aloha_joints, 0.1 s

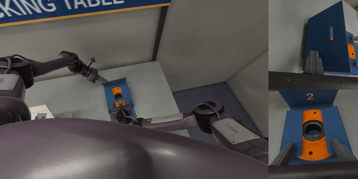R joints 45 4 -122 83 29 -60 -105, 366 158 61, 68 36 -64, 47 -88 0, 86. L joints 58 48 -97 50 -44 50 -133, 501 293 73, 4 -74 -67, -80 -43 43, 0. Torso joints 898. Base. Head 12 62. Camera 117 15 772, 46 9 -88, 20 -98 0
[1.005, 0.831, -1.694, 0.867, -0.760, 0.876, -2.326, 0.00, 0.783, 0.062, -2.129, 1.454, 0.508, -1.040, -1.838, 0.78, 0.898, 0.000, 0.000, 0.000, 0.201, 1.082]

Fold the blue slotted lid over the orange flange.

[0.910, 1.031, -1.559, 1.229, -0.663, 0.619, -2.309, 0.00, 0.780, 0.065, -2.124, 1.452, 0.501, -1.036, -1.836, 0.78, 0.898, 0.000, 0.000, 0.000, 0.201, 1.082]
